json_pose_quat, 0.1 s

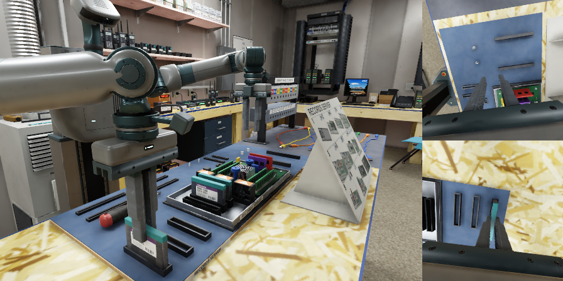R 668 -255 71, 0 0 -100, 6 -100 0, 10. L 517 355 139, 0 0 -100, 100 6 0, 33. Camera 993 -475 325, -61 75 -24, 78 63 0
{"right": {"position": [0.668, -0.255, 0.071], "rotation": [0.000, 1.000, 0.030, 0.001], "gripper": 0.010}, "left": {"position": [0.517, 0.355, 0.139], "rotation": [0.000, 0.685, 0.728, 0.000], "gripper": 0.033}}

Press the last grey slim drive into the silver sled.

{"right": {"position": [0.668, -0.251, 0.106], "rotation": [0.000, 1.000, 0.030, 0.002], "gripper": 0.000}}
